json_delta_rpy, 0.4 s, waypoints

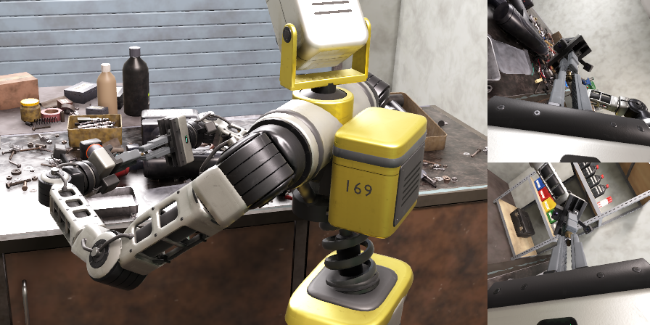R 490 -109 1015, 15 99 0, 25 -3 97, 9. L 497 -67 1015, -15 -99 0, -60 9 79, 12. Camera -402 1095 1619, 44 -81 -39, -87 -48 3

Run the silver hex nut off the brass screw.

{"right": {"position": {"x": 0.2, "y": 0.2, "z": 0.1}, "rotation": {"roll": 0.0, "pitch": 0.1, "yaw": 0.1}, "grip": 0.22}, "left": {"position": {"x": 0.0, "y": 0.0, "z": -0.2}, "rotation": {"roll": -0.1, "pitch": -0.2, "yaw": 0.1}, "grip": 0.00}}
